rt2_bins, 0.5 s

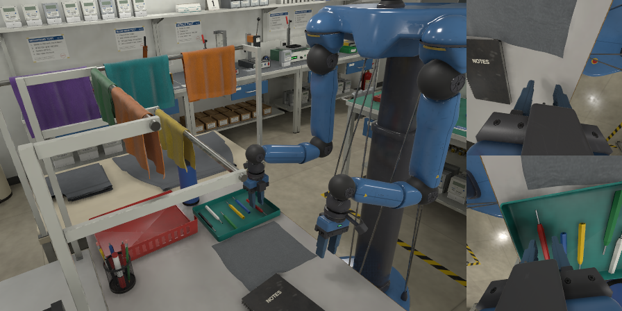R 370 -256 38, 0 0 -100, 100 -1 0, 31. L 395 139 82, 18 -1 -98, -98 6 -18, 41. Base. Camera 1057 674 834, -48 -76 -45, -83 56 -5

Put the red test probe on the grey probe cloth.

0 127 128 113 130 128 128 171 128 128 128 128 128 128 144 128 128 128
